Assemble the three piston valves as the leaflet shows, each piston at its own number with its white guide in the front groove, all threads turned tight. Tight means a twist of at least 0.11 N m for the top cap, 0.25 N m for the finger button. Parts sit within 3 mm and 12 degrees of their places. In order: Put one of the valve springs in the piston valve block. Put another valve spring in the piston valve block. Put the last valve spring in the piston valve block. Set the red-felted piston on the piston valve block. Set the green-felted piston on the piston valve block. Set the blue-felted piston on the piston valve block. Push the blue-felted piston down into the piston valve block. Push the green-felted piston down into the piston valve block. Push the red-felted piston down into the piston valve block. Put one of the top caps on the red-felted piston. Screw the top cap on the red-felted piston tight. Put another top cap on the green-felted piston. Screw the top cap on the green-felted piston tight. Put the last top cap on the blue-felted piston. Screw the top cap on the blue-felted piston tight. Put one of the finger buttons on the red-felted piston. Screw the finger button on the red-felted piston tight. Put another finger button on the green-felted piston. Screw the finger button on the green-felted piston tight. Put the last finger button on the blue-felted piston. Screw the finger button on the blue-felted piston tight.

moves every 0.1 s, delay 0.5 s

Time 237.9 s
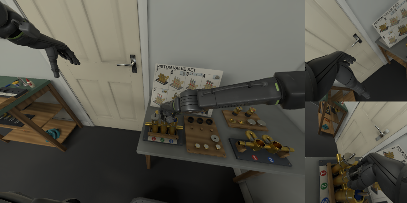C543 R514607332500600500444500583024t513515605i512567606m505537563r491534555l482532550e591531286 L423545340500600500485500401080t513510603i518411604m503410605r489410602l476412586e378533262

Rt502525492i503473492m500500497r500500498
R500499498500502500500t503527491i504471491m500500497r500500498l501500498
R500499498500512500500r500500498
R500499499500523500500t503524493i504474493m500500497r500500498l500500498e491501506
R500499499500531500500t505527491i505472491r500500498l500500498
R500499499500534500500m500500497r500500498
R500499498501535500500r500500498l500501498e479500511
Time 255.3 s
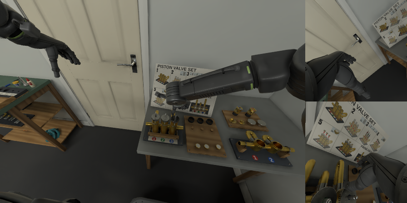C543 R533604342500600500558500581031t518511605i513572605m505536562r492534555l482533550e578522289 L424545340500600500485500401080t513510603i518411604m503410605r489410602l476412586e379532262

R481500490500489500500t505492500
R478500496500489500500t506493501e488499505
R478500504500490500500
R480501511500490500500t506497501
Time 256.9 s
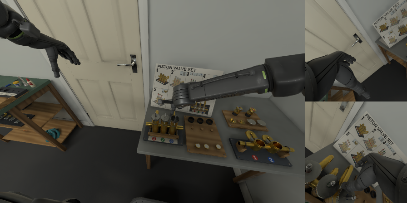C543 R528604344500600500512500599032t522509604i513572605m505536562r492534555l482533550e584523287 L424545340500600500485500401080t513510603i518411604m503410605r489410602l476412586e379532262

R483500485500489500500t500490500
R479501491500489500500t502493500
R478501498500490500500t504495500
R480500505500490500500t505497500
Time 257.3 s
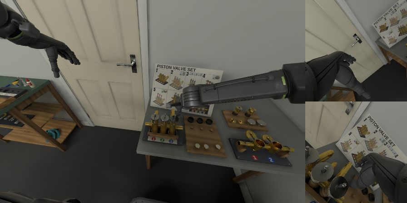C543 R531604339500600500500500600026t510515604i513572605m505536562r492534555l482533550e592526284 L423545340500600500485500401080t513510603i518411604m503410605r489410602l476412586e378533262

R483500511500490501500t506499500
R489500516501489501500t506502501
R496500519501489501500t505505501e497502503
R504500519501489500500t502508501
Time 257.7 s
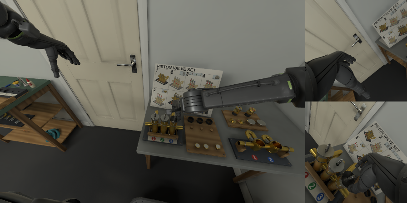C543 R525604335501600500487500599036t506505604i513572605m505536562r492534555l482533550e590527285 L423545340500600500485500401080t513510603i518411604m503410605r489410602l476412586e378533262

R512501516501490500500t497511500
R517501510501490500500t493512500
R521501502501489500500t490509500
R522501494501489500500t487504500
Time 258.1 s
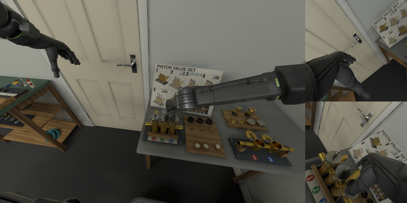C543 R519604338500600499474501597043t515498604i513572605m505536562r492534555l482533550e588528288 L423545340500600500485500401080t513510603i518411604m503410605r489410602l476412586e378533263

R518501487500489500500t485499500e523508488
R511500481500489500500t487493500e521510489
R504499476500489500500t489488501e517507490
R497496474500489500500t495488501
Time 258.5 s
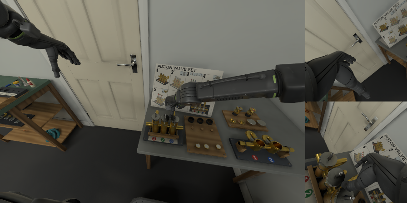C543 R522605343500600500464500593032t526509603i513572605m505536562r492534555l482533550e591528286 L424545340500600500485500401080t513510603i518411604m503410605r489410602l476412586e379532262

R496496476500491500500t499491500
R499498481t505497501
R502503487t507500501
R503509493
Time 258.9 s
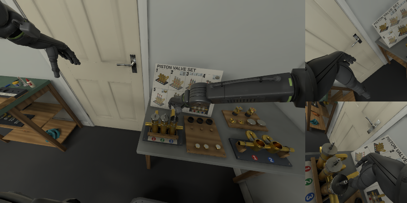C543 R526605339500600500452500588026t508515603i513572605m505536562r492534555l482533550e597530281 L423545340500600500485500401080t513510603i518411604m503410605r489410602l476412586e378533262

R502511496t503501500
R501508498
hold
hold
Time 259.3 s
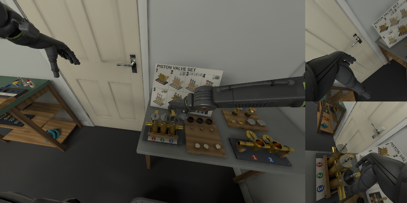C543 R526604332500600500444500583036t508505604i513572605m505536562r492534555l482533550e600530279 L423545340500600500485500401080t513510603i518411604m503410605r489410602l476412586e378533262

Rm500500501
hold
Rm500501501
R500500499
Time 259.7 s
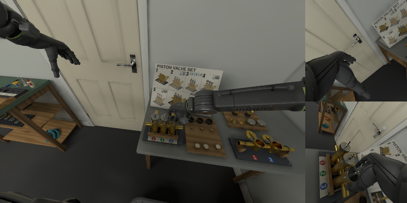C543 R526607331500600500444500583034t512507605i513572605m505536562r492534555l482533550e600531280 L423545340500600500485500401080t513510603i518411604m503410605r489410602l476412586e378533262

Rt501502500i500497500
Rt500505500i499495500
Rm500499500
Rt500504500i500495500
Rt500504500i500495500
Rt500504500i500495500
Rt500504500i500495500
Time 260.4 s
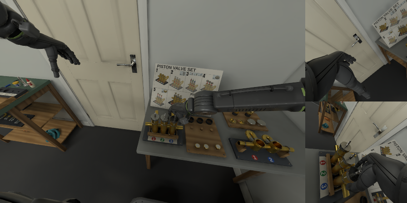C543 R526607331500600500444500583032t513509604i513569605m505537563r492534555l482533550e600532280 L423545340500600500485500401080t513510603i518411604m503410605r489410602l476412586e378533262

Rt500501500i501500500
Rt501510498i502489498m500500499l500500499
Rt502521495i503478494m500500497r500500498l500500498
Rt503529491i504470490
Rt502520495i502479494m500500497r500500497l501500498
R501499498500501500500t502520495i500479494m500500497l501501498
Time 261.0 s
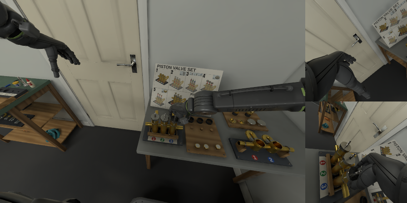C543 R526607331500600500444500583022t513515604i513563605m505536562r492534555l482533549e600532280 L423545340500600500485500401080t513510603i518411604m503410605r489410602l476412586e378533262

R500499498500510500500t502523494i497476492r500500498
R501499499500521500500t502521494i500478493m500500497r500500498l500500498
R501499499501530500500t504523494i502476493r500500498l500500498e492504509
R502499499501533500500t506526492i503473491m500500498r499500498
R501499499501528500500t507528491i503472490m500500498r499500498l500500498
R501499499501521500500m500500498r500501498
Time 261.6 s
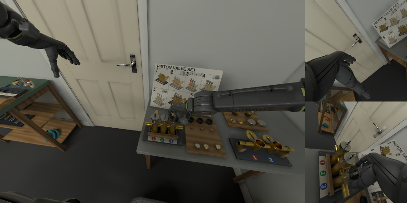C543 R526607331500600500445500583021t513516604i514562605m505537558r492534552l483533547e600532280 L423545340500600500485500401080t513510603i518411604m503410605r489410602l476412586e378533262

R501499499500499500500t509528491m500501498l500501499
hold
hold
R499499498i504473491r499501499l500501499
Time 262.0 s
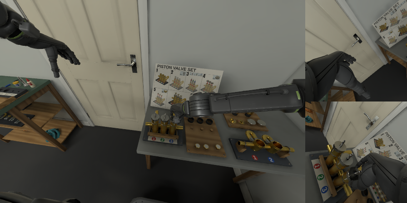C543 R526607331500600500473500596021t510516604i514562605m505537555r492534550l482534545e597533283 L423545340500600500485500401080t513510603i518411604m503410605r489410602l476412586e378533262

hold
hold
R499499498500503500500
R499499497500506500500
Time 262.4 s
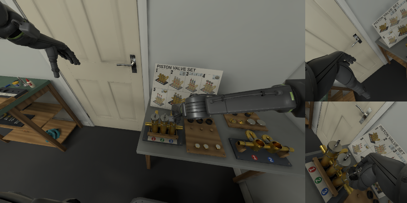C543 R526607331500600500477500597021t511516604i512561605m505538553r492535548l482534544e597534283 L423545340500600500485500401080t513510603i518411604m503410605r489410602l476412586e378533262

R499499497500509500500
R499499497500511500500
R499499498500509500500
Rt510527492i505473491r500501499
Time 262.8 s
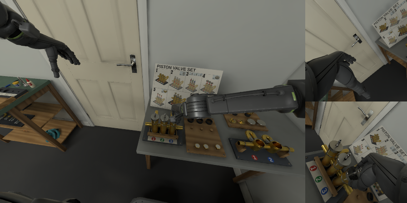C543 R526607331500600500477500597021t511516604i511561605m505538553r491535547l482535543e597534283 L423545340500600500485500401080t513510603i518411604m503410605r489410602l476412586e378533262

hold
hold
hold
hold
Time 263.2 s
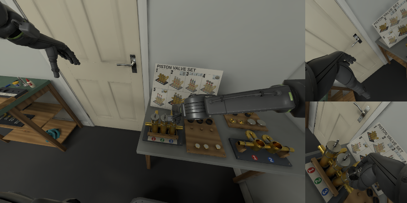C543 R526607331500600500487500599020t509517604i511562605m505538553r491535547l482535543e596534284 L423545340500600500485500401080t513510603i518411604m503410605r489410602l476412586e378533262

R500499499
Rt511527491
hold
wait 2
R498499498t505514497i500486496
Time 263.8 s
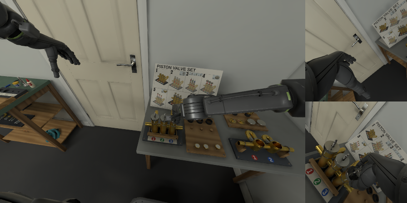C543 R527607331500600500489500599020t510517604i514562605m505538553r491536547l482535543e596534284 L423545340500600500485500401080t513510603i518411604m503410605r489410602l476412586e377533262

R497499497t499500500i500500501
R496499497t500499500i500501500
Rt501498500i501501500
Rt502498500i501501500
Ri501500500
hold
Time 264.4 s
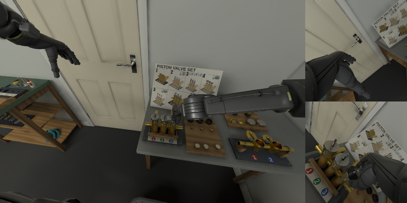C543 R527607331500600500489500599021t511516604i513562605m505538553r491536547l482535543e596534284 L423545340500600500485500401080t513510603i518411604m503410605r489410602l476412586e378533262

hold
hold
hold
R500496499
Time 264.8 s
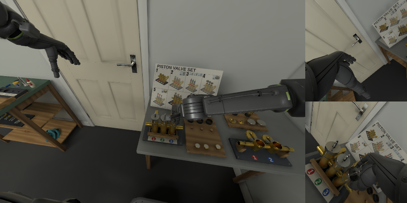C543 R526607331500600500489500599026t511513604i514566606m505538553r491536547l482535543e596534284 L423545340500600500485500401080t513510603i518411604m503410605r489410602l476412586e378533262

R500488499i500499499
R502483497500499500500
R506484495500498500500
R515491490500496500500t500499500m500499502r500500501l500500501
R526500485500493500500t501500500i499500500m500500505r500498505l501497503
R537510478500491500500i499500501m500500505r500499504l500499504e536508469
R545518472500491500500m500500505r500499506l500498505e542514461
R548524469500491500500t501501500m500500504r500499504
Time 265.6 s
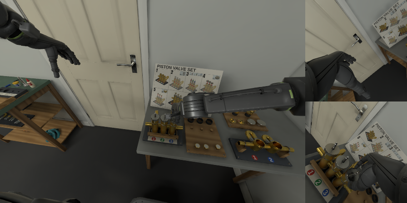C543 R526603330500600500489500599025t511513604i514565605m505538553r491536547l482535543e597532283 L423545340500600500485500401080t513510603i518411604m503410605r489410602l476412586e378533262

R548529468500491500500m500499504r500499504l501499503e545533450
R545534470500490500500r500500502e541542448
R541539473500490500500r500500501e533544450
R532541479499491500500l500500501e523540460
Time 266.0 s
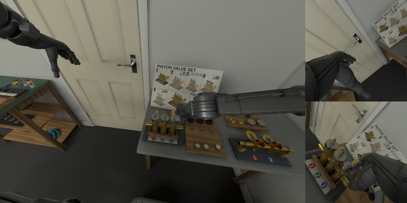C543 R535604325500600500481500598026t512513604i513565605m505537558r491535551l482534546e608534274 L423545340500600500485500401080t513510603i518411604m503410605r489410602l476412586e378533262

R521539487499493500500e512530477
R510533493500495500500
R504525497
R501516498
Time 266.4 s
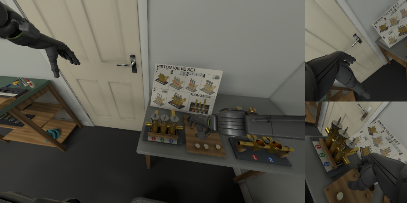C543 R550614316500600501470499595024t512514604i513565606m505536562r492534555l482532549e622547257 L423545340500600500485500401080t513510603i518411604m503410605r489410602l476412586e378533262

R500508499
hold
hold
hold
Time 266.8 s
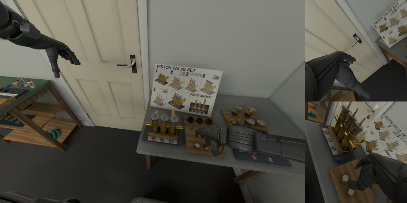C543 R557627312500600500462500593024t512514604i513565606m505536562r492534555l482532550e624556251 L423545340500600500485500401080t513510603i518411604m503410605r489410602l476412586e378533262

hold
R500504500
R500508500499500500500
R500513500
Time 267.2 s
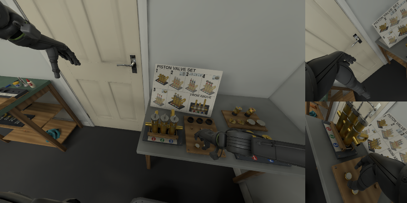C543 R557630311500600500462500592024t512514604i513565606m505536562r492534555l482532550e624557251 L423546340500600500485500401080t513510603i518411604m503410605r489410602l476412586e378533262

R500515499
R500514499
R500512499
R500508499
R500505499
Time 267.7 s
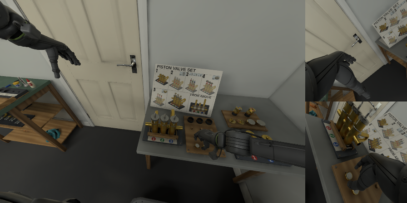C543 R557632312500600500462500592024t512514604i513565606m505536562r492534555l482532550e624558252 L423546340500600500485500401080t513510603i518411604m503410605r489410602l476412586e378533262

hold
hold
hold
hold
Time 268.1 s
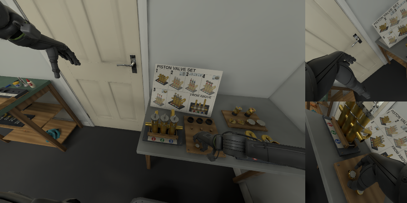C543 R557637312500600499462500592024t512514604i513565606m505536562r492534555l482532550e623560253 L423546340500600500485500401080t513510603i518411604m503410605r489410602l476412586e378533262

hold
Rt500504501i499494500
hold
Rt500504500i500494499
Rt500505500i500493500
Rt500505500i500494500
Rt500504500i500495500
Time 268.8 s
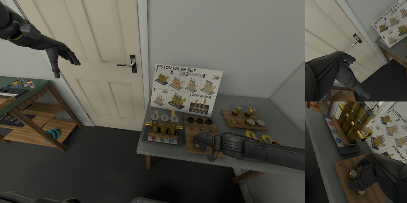C543 R557638312500600499462500592023t512514604i513564606m505536562r492534555l482532550e623560254 L423546340500600500485500401080t513510603i518411604m503410605r489410602l476412586e378533262

Rt500505500i501493500
Rt500503499i500495499
Rt500508498i501491497m500500498r500500499l500501499
Rt501513496i502488495m500500497r500500497l501500498
